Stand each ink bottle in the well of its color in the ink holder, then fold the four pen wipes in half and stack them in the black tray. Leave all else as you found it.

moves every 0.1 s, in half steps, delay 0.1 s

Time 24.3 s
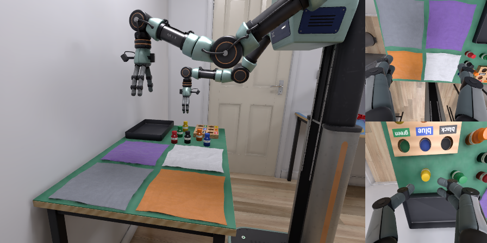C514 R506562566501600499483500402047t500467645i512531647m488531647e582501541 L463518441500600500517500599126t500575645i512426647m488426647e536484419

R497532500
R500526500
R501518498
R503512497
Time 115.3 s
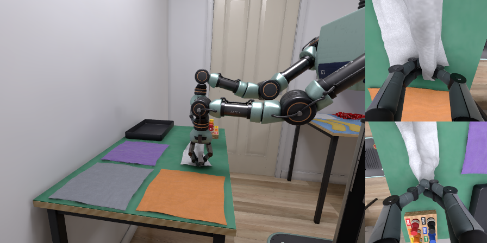C514 R519565491494600492402496520000t500488643i512496645m488501643e601521491 L519591443502599510598500481003t500512646i512492647m488491647e593527409

Li500507499m500507499
Li500503498m500504498
Lt500485493i500510495m500510495
Lt500476487i500517491m500517491
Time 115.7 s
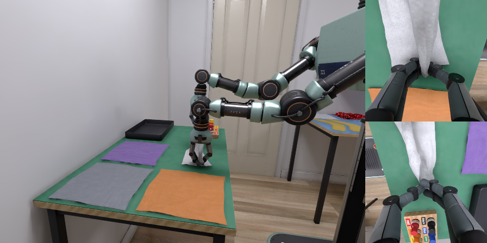C514 R519565491494600492402496520000t500488643i512496645m488501643e601521491 L519592443502599510598500481000t500510647i512495647m488494647e593527409

Lt500472484i500521489m500521489
hold
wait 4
L500496500
L499490502
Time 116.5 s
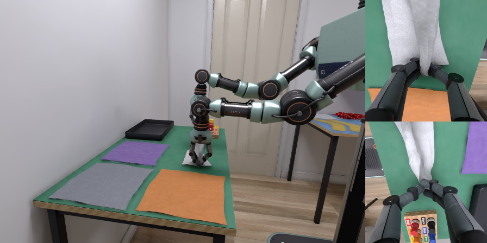C514 R519565491494600492402496520000t500488643i512496645m488501643e601520491 L519592443502599510598500481000t500508646i512496647m488495647e593527409

L499484502
L496476502502500501500
L494470500
L494466500502500501500
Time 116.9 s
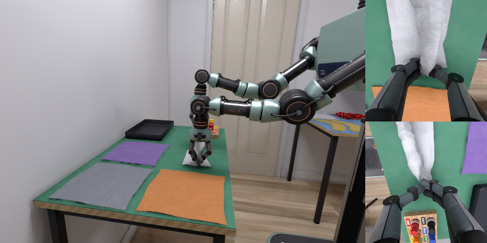C514 R519565491494600492402496520000t500488643i512496645m488501643e601520491 L518589444502599511598500481000t500508646i512496647m488495647e592526410

L493464502503500503500
L493464502
L492464501
L490464499502500501500
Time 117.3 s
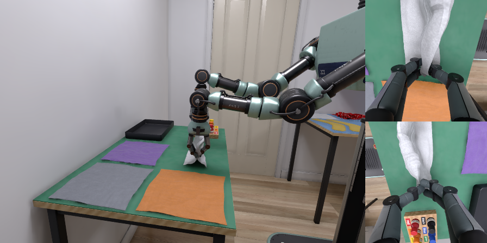C514 R519565491494600492402496520000t500488643i512496645m488501643e601521491 L517583444501599512598502481000t500508646i512496647m488495647e591525410

L490464496
L490464496502500501500
L490464496502502501500
L489464498
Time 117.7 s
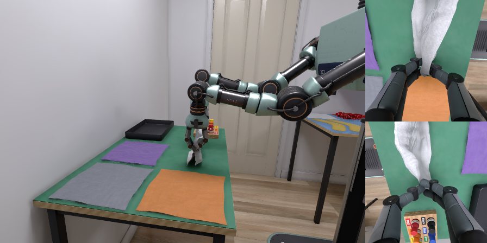C514 R519565491494600492402496520000t500488643i512496645m488501643e601521491 L514575444500599513598503481000t500508646i512496647m488495647e589523410

L490466496502500501500
L490468496503500503500
L491472495
L493474496
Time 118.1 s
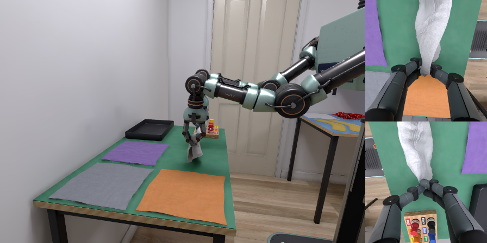C514 R519565491494600492402496520000t500488643i512496645m488501643e601521491 L511569443499599514598504480000t500508646i512496647m488495647e587521409

L496480499
L498486499
hold
L501496498
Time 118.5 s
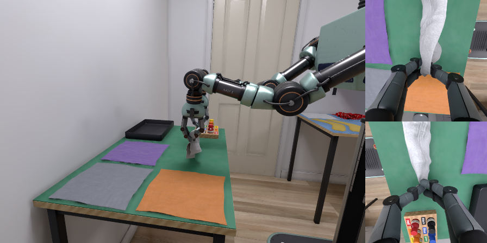C514 R519565491494600492402496520000t500488643i512496645m488501643e601521491 L509565443499599515598504480000t500508646i512496647m488495647e585519409

hold
hold
hold
hold
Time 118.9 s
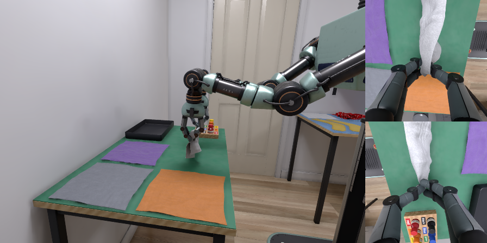C514 R519565491494600492402496520000t500488643i512496645m488501643e601521491 L509565443499599515598504480000t500508646i512496647m488495647e585519409

hold
hold
hold
R497494500500500503500 L497494500500500503500
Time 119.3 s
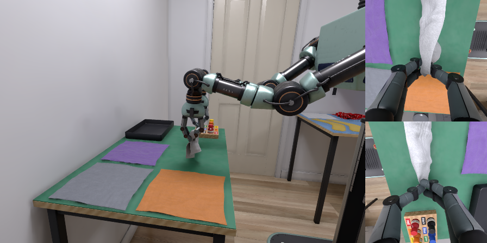C514 R519565491494600492402496520000t500488643i512496645m488501643e601521491 L509565443498599515598504480000t500508646i512496647m488495647e585519409

R494490500500500506500 L494490500500500506500
R487484502499500507500 L489484501503500508500
R483482501501500508500 L483482501503500508500
R475478502501500511500 L476478500504498511500
